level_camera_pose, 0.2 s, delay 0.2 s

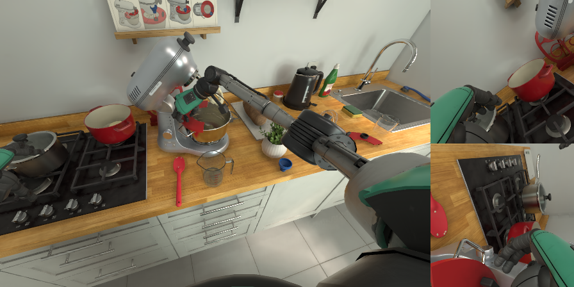R -117 396 577, -19 84 52, -88 9 -47, 30, tips 15 25 124, 23 70 126, 6 69 125, -10 41 64, -22 40 58. L -454 348 258, -10 90 41, 24 43 -87, 96, tips 15 12 123, 21 -106 124, 4 -106 125, -13 -107 122, -28 -104 102. Base. Head -21 43. Camera 1513, 0 69 73, 100 0 0
R471599394481584552412509453030t500500500i500500500m500500500r500500500l500500500 L387587315490590541524543413096t500500500i500500500m500500500r500500500l500500500 B500500500 E500500

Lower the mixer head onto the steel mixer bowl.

R471595383481584551412509453050t500490500i500509500m500510500r500499502 L387587314
